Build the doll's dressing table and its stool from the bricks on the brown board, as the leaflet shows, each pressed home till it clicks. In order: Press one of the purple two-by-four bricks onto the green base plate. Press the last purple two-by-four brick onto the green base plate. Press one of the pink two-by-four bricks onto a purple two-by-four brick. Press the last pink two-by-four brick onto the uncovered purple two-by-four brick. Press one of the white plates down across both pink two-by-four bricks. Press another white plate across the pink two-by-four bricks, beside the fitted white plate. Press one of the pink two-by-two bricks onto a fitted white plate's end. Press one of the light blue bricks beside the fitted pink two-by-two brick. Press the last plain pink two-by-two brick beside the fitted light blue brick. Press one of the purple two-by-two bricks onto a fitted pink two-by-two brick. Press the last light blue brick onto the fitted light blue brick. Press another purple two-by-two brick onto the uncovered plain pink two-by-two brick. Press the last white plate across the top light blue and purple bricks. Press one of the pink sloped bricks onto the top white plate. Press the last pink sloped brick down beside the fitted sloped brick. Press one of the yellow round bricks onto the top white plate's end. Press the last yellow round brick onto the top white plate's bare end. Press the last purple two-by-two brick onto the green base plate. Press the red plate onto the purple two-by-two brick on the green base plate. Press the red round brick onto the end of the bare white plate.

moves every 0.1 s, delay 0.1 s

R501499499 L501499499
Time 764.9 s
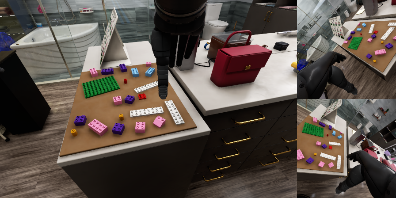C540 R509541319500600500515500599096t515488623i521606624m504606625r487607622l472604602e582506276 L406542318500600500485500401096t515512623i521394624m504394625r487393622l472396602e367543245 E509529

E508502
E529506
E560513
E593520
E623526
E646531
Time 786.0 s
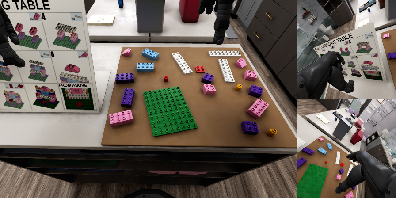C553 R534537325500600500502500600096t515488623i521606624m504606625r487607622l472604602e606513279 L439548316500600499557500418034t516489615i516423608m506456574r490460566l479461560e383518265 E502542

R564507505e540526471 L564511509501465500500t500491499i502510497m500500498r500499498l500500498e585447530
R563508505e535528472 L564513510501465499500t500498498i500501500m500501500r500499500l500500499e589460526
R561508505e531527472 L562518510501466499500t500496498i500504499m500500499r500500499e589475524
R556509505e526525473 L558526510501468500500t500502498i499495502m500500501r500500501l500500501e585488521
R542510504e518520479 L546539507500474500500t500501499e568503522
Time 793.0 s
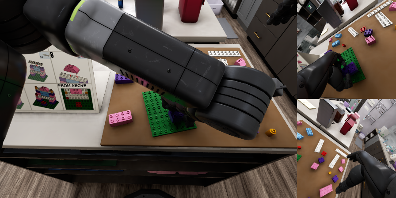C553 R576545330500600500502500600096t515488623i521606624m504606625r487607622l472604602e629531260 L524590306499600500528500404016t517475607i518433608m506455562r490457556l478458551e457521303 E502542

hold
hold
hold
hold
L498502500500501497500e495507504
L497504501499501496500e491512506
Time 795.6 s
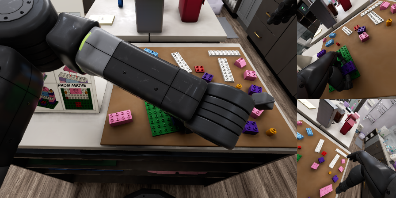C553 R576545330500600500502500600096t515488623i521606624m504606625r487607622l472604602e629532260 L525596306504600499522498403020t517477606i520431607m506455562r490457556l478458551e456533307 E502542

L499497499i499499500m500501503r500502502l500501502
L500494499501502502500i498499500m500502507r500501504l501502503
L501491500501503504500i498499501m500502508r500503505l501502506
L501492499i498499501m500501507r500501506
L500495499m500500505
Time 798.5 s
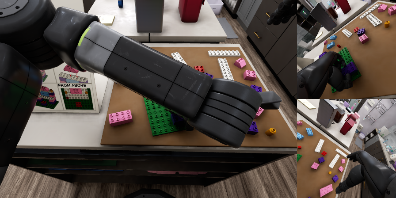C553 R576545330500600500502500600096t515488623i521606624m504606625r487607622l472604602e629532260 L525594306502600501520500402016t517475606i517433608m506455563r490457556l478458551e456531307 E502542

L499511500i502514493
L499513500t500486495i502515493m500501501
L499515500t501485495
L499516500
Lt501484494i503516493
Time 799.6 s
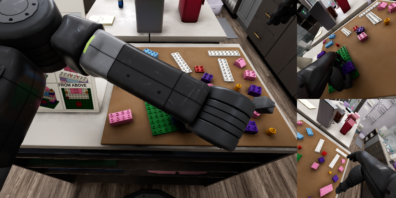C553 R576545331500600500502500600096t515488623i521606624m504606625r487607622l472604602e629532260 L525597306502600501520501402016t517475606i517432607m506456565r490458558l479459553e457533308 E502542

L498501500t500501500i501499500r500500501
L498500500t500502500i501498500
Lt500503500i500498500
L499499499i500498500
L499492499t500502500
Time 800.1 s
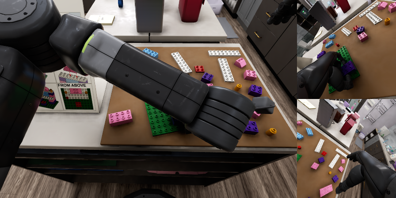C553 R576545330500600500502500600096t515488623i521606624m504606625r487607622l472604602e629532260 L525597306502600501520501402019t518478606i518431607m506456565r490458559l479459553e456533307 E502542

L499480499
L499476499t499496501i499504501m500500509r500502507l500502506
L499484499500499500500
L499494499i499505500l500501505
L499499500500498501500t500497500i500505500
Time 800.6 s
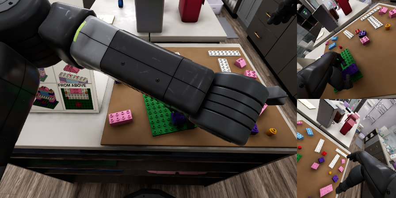C553 R576545330500600500502500600096t515488623i521606624m504606625r487607622l472604602e629532260 L525590306502600501520501402016t517475607i517433608m506456573r490460565l478461558e456530307 E502542

Lt501497500i501505500e504496498
L499500499499499501500i501505500
Lt500497500i500505500
L499500499t500496500i501505500
L499501499t500496500i501505500
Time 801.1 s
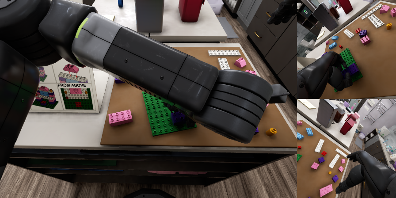C553 R576545330500600500502500600096t515488623i521606624m504606625r487607622l472604602e629532260 L525590306500600500522500402008t518471607i518440608m506456574r490460566l478461559e456529306 E502542

L499502499t500496500i501505500
L499506499t500496500i500505500
L499512499t500496500i500505500
L499516499t500496499
L499519498t500497500
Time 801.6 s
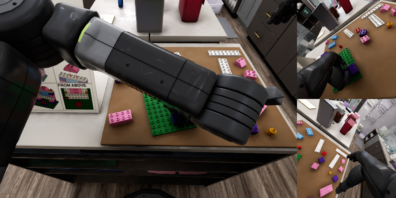C553 R576545330500600500502500600096t515488623i521606624m504606625r487607622l472604602e629532260 L525592307501600501522501403000t518465606i519448607m506456574r490460566l478461559e457530306 E502542

L499518497499500501500t500498501i500500502
L499518497t500498502
Lt500498502
L499517498
hold
Lt500498503
Ri499500500m500493500r500499500 Lt500503503i499496504
Ri497500500m500467494r500480501l501492504 Lt500501502i499498503m500500498r500500499l501500499
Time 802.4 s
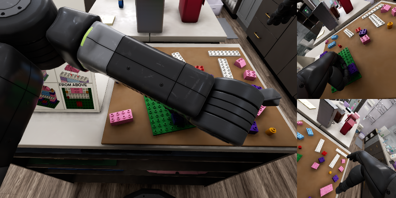C553 R576545331500600500502500600096t515488623i521606624m504606625r487607622l472604602e629532261 L525593307502600502523501403000t518462604i520450604m506456574r490460566l478461559e457531308 E502542

Ri495500500m501444473r501448487l503463506 Lm500500497r500500497l501499498
Ri495500500m502449457r502437457l507439486 Ll501500497
Rm501471460r502457447l506446461 Lm500500497r500500497
Rr502485460l505472455 Lm500500497r500499498l500500498
Rr501499486l501496473
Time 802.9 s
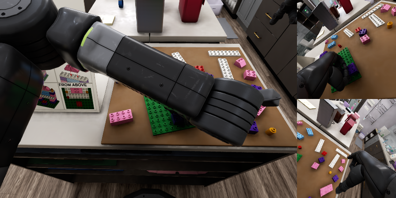C553 R576545331500600500502500600072t515488623i516605624m505545586r489541584l478544591e629532260 L525593307502600502523501403000t518462602i520449603m507456571r490460563l479461557e457531307 E502542

Rm501500494r500500498l500500491
Rr500500498
Rl500500498 Lt501492498i501506500r500500499
Lt502484493i502512495m500500498r499499498l500499499
Rr500500498l500500498 Lt503480490i503515492m500500497r500500497l500499498
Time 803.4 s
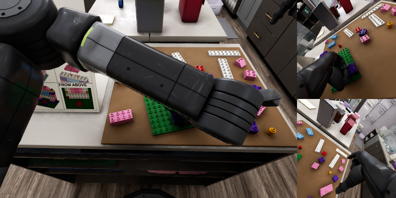C553 R576545331500600500502500600072t515488623i515605624m506544574r490540568l479538563e629532260 L525593307502600502523501403000t518462602i520450602m507456569r490459562l479460555e457531307 E502542

Rl500500498 Lm500500497
Lm500500497r500499497l500499498
Lm500500497l500499498
hold
Lm500499498r500499498l500500498
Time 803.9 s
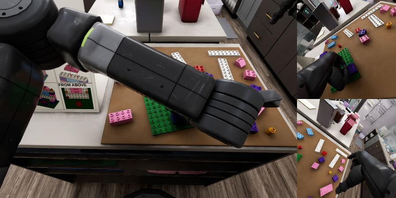C553 R576545331500600500502500600072t515488623i515605624m507544574r490540566l478539560e629532261 L526593307502600502523502403000t518461602i520450603m507456565r490458558l478459552e457531307 E502542

Ll500500499
hold
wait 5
L497507500498500501500
L497500500499499500500t503481491i503515492
L497495501t502487495i502510496m500500502r500501502l501500501
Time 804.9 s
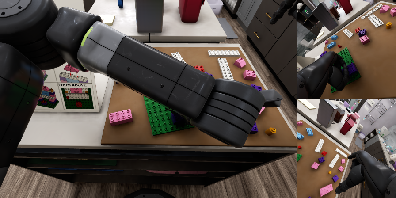C553 R576545330500600500502500600072t515488623i515605624m507544574r490540566l478539560e629532260 L526593307502600502522501403000t518460603i520450604m507455563r490457556l478458551e457531307 E502542

L495492502500500500500t501497499i500499500m500501505r500502507l500501503e496492498
L490485507t500510503i498487502m500503508r500502506l501503506e487479495
L482481514500502500500t499515503i497480502m500501509l501502507e476474493
L470485527500503500500t499517502i497481502r500500502
L459491538500503500500m499499504r500500502
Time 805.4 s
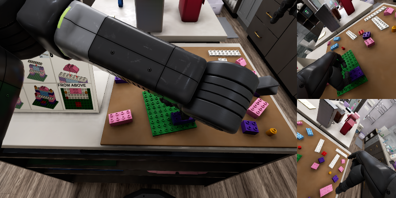C553 R576545330500600500502500600072t515488623i515605624m507544574r490540566l478539560e629532260 L521588310502600502522501402009t517470607i517435607m507457572r490460562l479461558e452525305 E502542

L452498545499504501500r500500502
L451500546499504501500t500502500r500500502l500500501
L452501545499504501500r500500502
L452501545500504501500
L454501544500504501500
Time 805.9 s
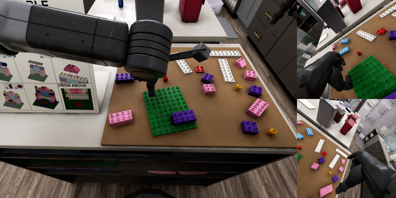C553 R576545330500600500502500600072t515488623i515605624m507544574r490540566l478539560e629532260 L499587331501600500515500401021t517478606i517428608m506456574r490460565l479461560e426527303 E502542

L457503541500504500500
L466506531500503500500
L477508520
L489506509
L496502503501500500500
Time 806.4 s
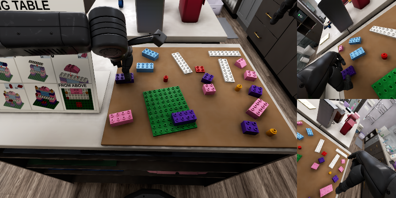C553 R576545330500600500502500600072t515488623i515605624m507544574r490540566l478539560e629532259 L483589347501600500510499401021t517478606i517428608m506456574r490460566l479461560e409534299 E502542

hold
hold
hold
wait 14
L500504499
L500508499500500501500
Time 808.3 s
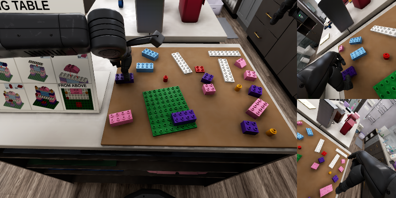C553 R576545330500600500502500600072t515488623i515605624m507544574r490540566l478539560e629532259 L482590347501600500510500401021t517478606i517428608m506456574r490460566l479461560e409534299 E502542

L500513499
L499513499t500499500i500502500
L499510499t500497499i500503499m500500499
L499505499t500499500i500502500m501500500
Lt500497499i500503499m500500499l500500499
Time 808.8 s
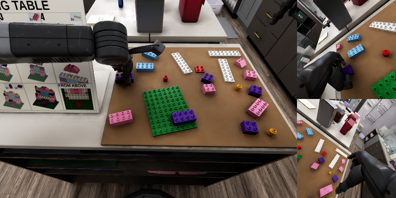C553 R576545330500600500502500600072t515488623i515605624m507544574r490540566l478539560e629532259 L483595347500600500510500401018t517476606i517430607m506456574r490460566l479461560e409537300 E502542

Lt500501500i500500501m500500501l500501500
Ll501500500
Lt501497501i501504501l500500501
hold
Li500505500
Lt500499499i500502499m500500499l500500499
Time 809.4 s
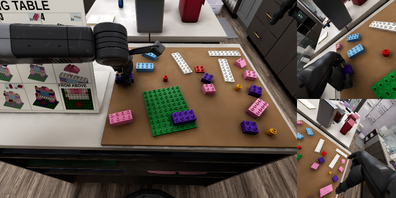C553 R576545330500600500502500600072t515488623i515605624m507544574r490540566l478539560e629532259 L483596347500600500510500401015t517475607i518433608m506456575r490460566l479461560e409537300 E502542

Lt500495498i501506497m500500497r500500498l500500498
Lt501490496i502510495r500500497l501500497
Lt501489496i502511495m500500497
Lt501488495i502512494m500500497r500500497l501499497
Li502512495m500500497r500500497
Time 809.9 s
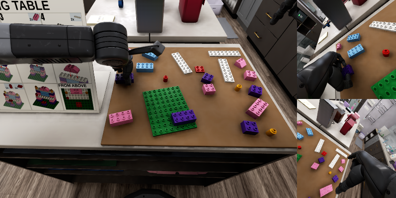C553 R576545330500600500502500600072t515488623i515605624m507544574r490540566l478539560e629532259 L483596347500600500510500401015t517475607i518433608m506456571r490460563l479461557e409537300 E502542

Lm500500497l500500498
Lm500500497r500500497l500500498
hold
Lm500500497r499499497l500499498
hold
Lm500500497l500499498
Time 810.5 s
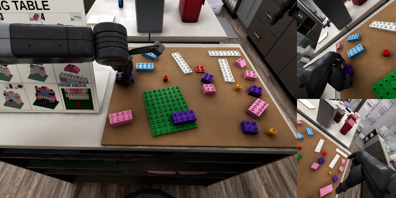C553 R576545330500600500502500600072t515488623i515605624m507544574r490540566l478539560e629532260 L483596347500600500510500401015t517475607i518433608m506456566r490459558l479460553e409537300 E502542

Lm500499498r500499498
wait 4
Lm500499499r500499499l500499499
L500496499
L502488498
L509480495
L523478489500498500500e522485506
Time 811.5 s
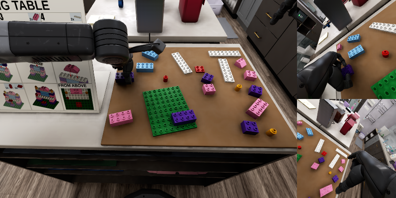C553 R576545330500600500502500600072t515488623i515605624m507544574r490540566l478539560e629532259 L483593347500600500510500401016t517475607i518433608m506454562r490457555l478458551e410537300 E502542

L538482483500497500500e536482510
L548489478500496500500
L552496477500495500500
L552502476500495500500
L551503477500495499500
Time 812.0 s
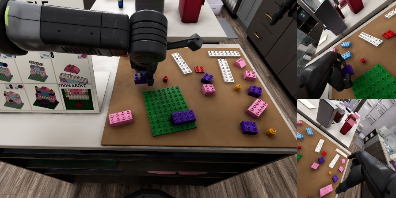C553 R576545330500600500502500600072t515488623i515605624m507544574r490540566l478539560e629532260 L503588339500600500516500401016t517475607i518433608m506454562r490457555l478458551e426531305 E502542

L548503478501496499500e553500505
L541505481500497499500e545500502
L529507486500498500500
L517507492
hold
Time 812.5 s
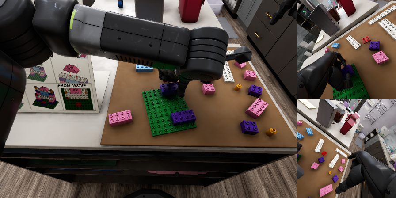C553 R576545330500600500502500600072t515488623i515605624m507544574r490540566l478539560e629532260 L523591330500600500522500402016t517475607i518433608m506454562r490457555l478458551e448531307 E502542

hold
L499499499
hold
hold
hold
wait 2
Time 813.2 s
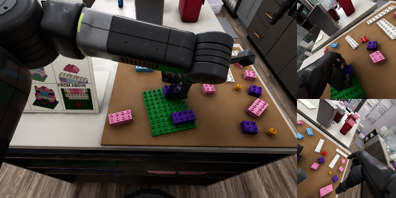C553 R576545330500600500502500600072t515488623i515605624m507544574r490540566l478539560e629532260 L524591330500600500522500402016t518475607i518433608m506454562r490457555l478458551e451531307 E502542

L498501499501499496500
L497503500501499493500
L497504499
L498504500t501486494i502514493m500501501r500500501
L500505499t502478490i503521488l500500501
L500508499t502475488i504524486
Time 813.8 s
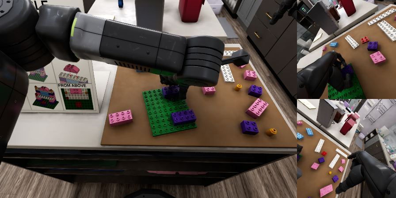C553 R576545330500600500502500600072t515488623i515605624m507544574r490540566l478539560e629532260 L524593330506600501523500403016t518475607i518433608m506455563r490457556l478458551e448533308 E502542

L500510499500500500500
L499511499t502474487
L498514499m500500499l501500499
L497516499
L497517499
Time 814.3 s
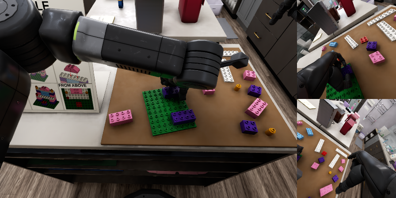C553 R576545331500600500502500600072t515488623i515605624m507544574r490540566l478539560e629532260 L524594331507600503523501403016t516475606i518433608m506455563r490457556l478458551e448534309 E502542

hold
hold
hold
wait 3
L498506499500500500500t501486495i501514495
L499501499t500500501i500501500
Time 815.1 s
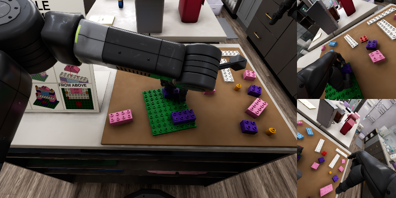C553 R576545331500600500502500600072t515488623i515605624m507544574r490540566l478539560e629532261 L524596331507600503523501403016t517475606i518432607m506455562r490457556l478458551e448535309 E502542

L499500499500499500500t500501500i500499500
Lt500502500
L499499499t500503500i500498500
Lt500503500i500498500
L499498499i500498500
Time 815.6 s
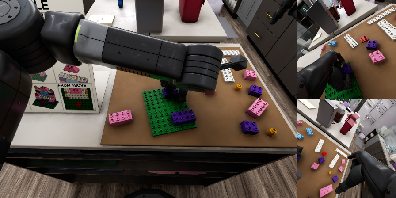C553 R576545330500600500502500600072t515488623i515605624m507544574r490540566l478539560e629532260 L524595330507600503523501403019t517477606i518431607m506455562r490457556l478458551e448535308 E502542

L499497499i500498500m500501504r500502502l500501501
L499489499i499499500m500501506r500501504l500502505e499492498
L499482499m500500506l500502504e500489497
L499483499m500500506r500501506l500500504e500489497
L498491499t500497500i500502501m500500507r500501506l501501505
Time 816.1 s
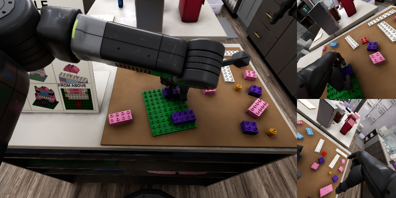C553 R576545330500600500502500600072t515488623i515605624m507544574r490540566l478539560e629532260 L524592330507600503523501403021t517479606i517429607m506456568r490459560l478460554e448533308 E502542

L496497499500500501500t500495500i500504501m500500505
L494499499499500502500i500504500
L492500498499501504500t500496500i500505500
L490500497499501504500i500505500
L491500497499501504500t500498500i500505500
